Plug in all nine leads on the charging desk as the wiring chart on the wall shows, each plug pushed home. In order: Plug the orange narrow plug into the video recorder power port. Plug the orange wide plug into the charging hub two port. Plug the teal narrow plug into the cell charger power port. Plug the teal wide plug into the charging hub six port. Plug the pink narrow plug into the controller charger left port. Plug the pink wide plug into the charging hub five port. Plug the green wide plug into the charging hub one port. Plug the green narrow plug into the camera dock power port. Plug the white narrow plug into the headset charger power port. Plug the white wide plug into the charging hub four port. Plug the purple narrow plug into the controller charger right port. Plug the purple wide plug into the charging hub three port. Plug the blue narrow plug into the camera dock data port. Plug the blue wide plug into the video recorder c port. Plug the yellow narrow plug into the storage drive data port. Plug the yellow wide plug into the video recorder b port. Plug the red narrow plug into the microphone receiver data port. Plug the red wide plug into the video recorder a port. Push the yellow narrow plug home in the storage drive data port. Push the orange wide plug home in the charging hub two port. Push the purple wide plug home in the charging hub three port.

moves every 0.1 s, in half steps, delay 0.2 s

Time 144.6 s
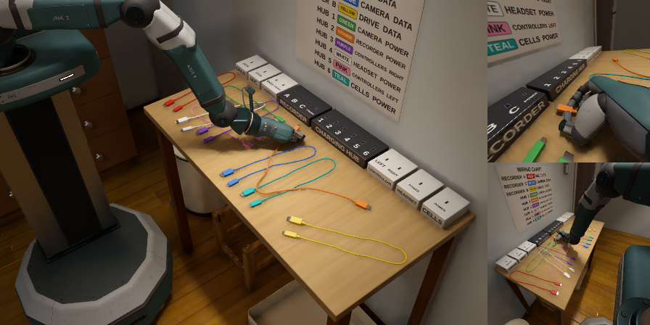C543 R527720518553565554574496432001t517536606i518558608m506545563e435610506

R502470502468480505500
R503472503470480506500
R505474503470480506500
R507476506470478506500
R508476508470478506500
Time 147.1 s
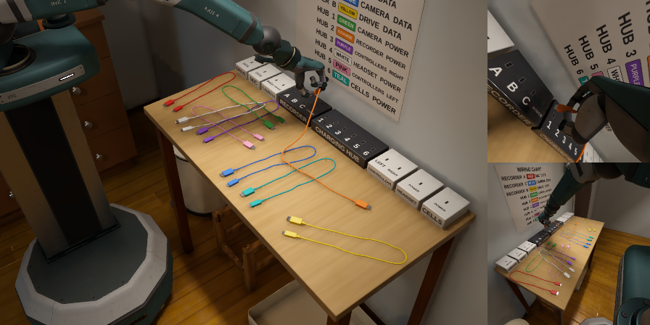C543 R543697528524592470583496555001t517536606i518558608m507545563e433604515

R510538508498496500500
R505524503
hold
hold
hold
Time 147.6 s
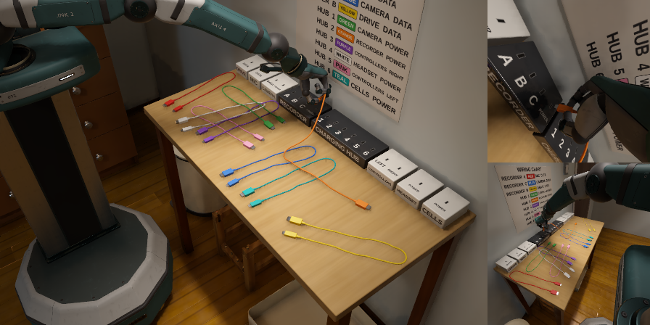C543 R546705530525591466579501561001t517536606i518558608m507545563e434616516

R500506498507506497500
R503514495513514495500
R504518493516516493500
R504516493516516493500
R501512496
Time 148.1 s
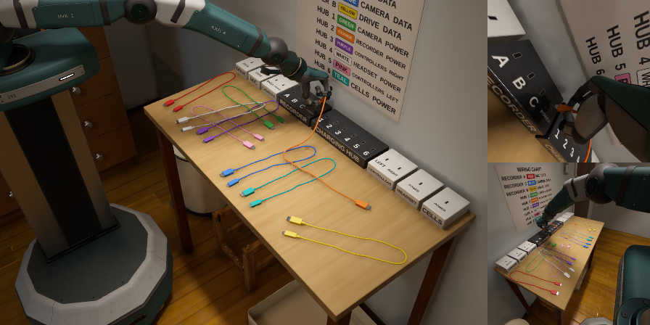C543 R546708530525592471584494554001t517536606i518558608m507545563e434617516

R500510500
R498508502500500498500
R495508503
hold
R495506505
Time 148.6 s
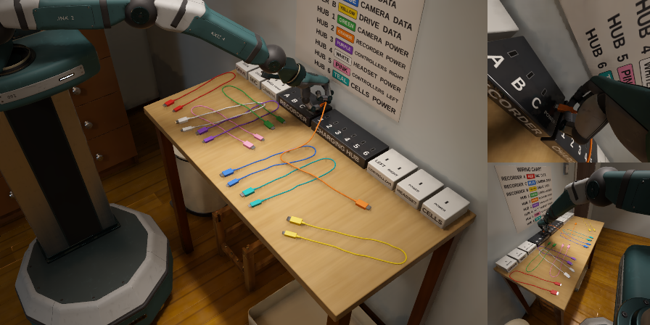C543 R547710530527593474586489550001t516536606i518558608m507545563e434618515

R495506505
R492504506
R492504508500498502500
R490506510t504516491i504484489
R489508512
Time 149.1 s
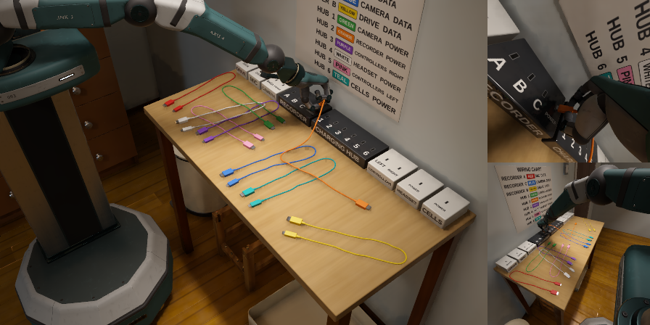C543 R546710531527593475586489551001t515536606i518558608m507545563e434617516

R489508512500498502500
R489510512
R489512512
R490512510500498502500
hold
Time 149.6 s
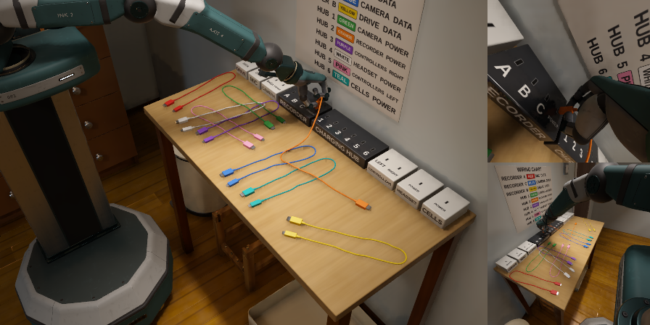C543 R545709533527593475585489551001t515536606i518559608m507545563e434615517

hold
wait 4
R493514505
R493518505
R493522503
R494522501
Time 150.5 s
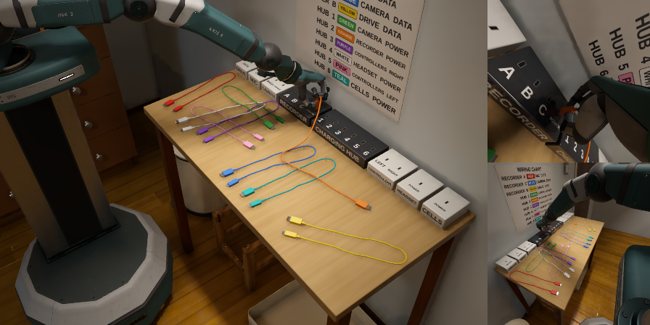C543 R544710533527593475585489552001t515536605i518559608m507545562e434615517

R494522501
R492522500
R492524500
hold
hold
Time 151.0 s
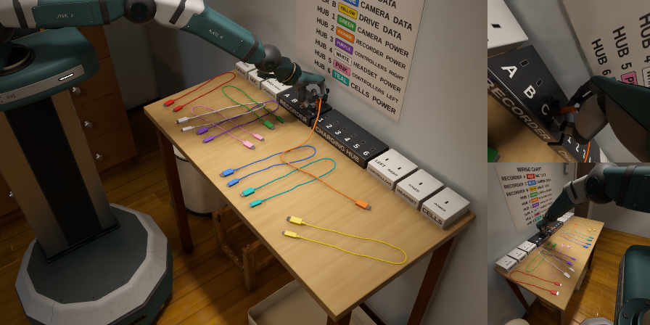C543 R544711533528593475585489552001t515536605i518559608m507545562e434616517

hold
hold
R496512501
R498502502
R498500502
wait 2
R497500503t504514492i503485490
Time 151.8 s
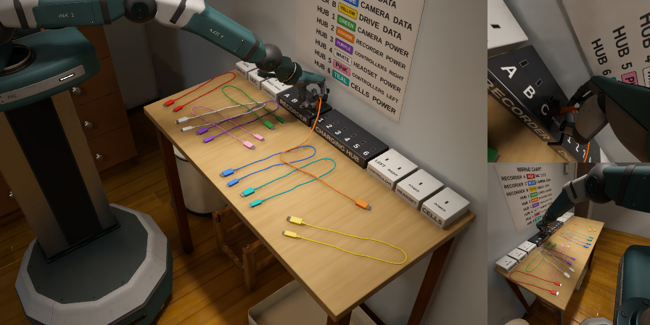C543 R544711533526593475585490552001t515536605i518559609m507545562e434616517

R494498507t503505499i501494495m500499505
R491494512500498500500t502495500i499504498m499499508
R488488516t502491501i499508499m499499511
R488474516500498500500t501490502i499508500m499499510
R493460513500498500500t500493501m500499505
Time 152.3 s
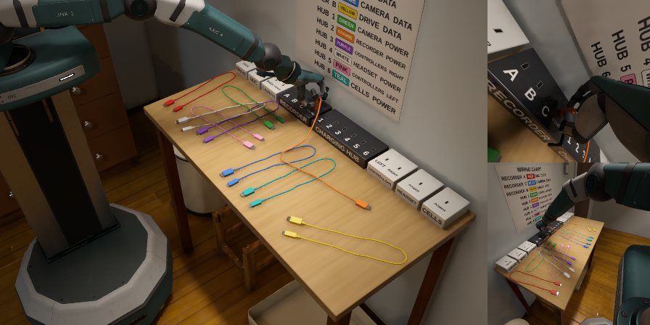C543 R543709535527593475584490552006t517532606i518563607m506544570e434613518

R496444507t500497500i499502500m500500502
R492436500498498500500t500500499
R466438480494496499500i500499500m500501500
R435450459489494495500
R417472442487492495500
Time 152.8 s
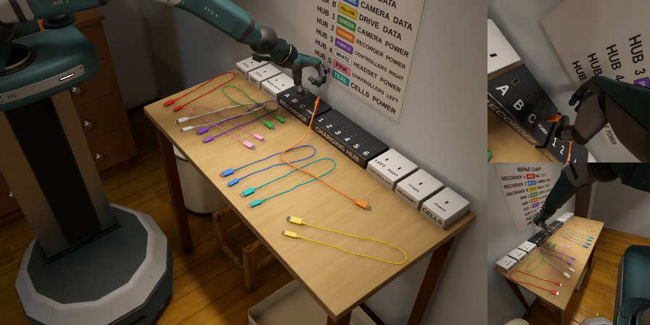C543 R539696535528592474583490555014t517526606i517568608m506543575e431597518

R415498432485494495500
R439514417484498497500
R469520401484500497500
R497520393484502497500
R516520391484504497500
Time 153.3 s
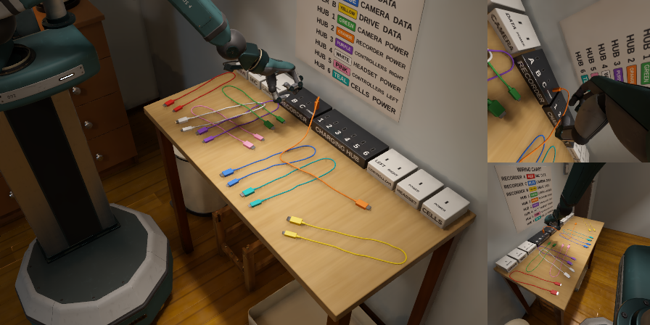C543 R523694515535586463580493559014t517527606i517567608m506544575e427581510

R528518392484504497500
R528520392484504497500
R528520392484504497500
R526518401486504497500
R516510436490502498500
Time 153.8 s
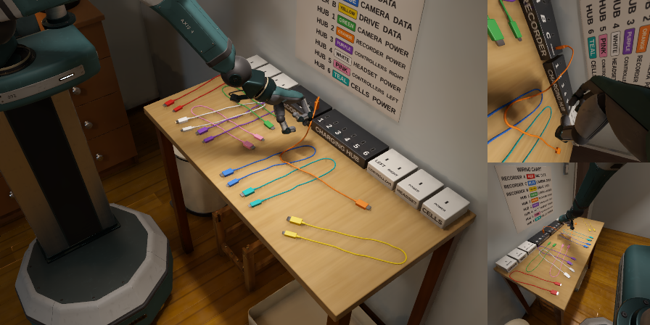C543 R529699487536579450582498557014t517527606i517567608m506544575e430589498

hold
R499498496
hold
hold
hold
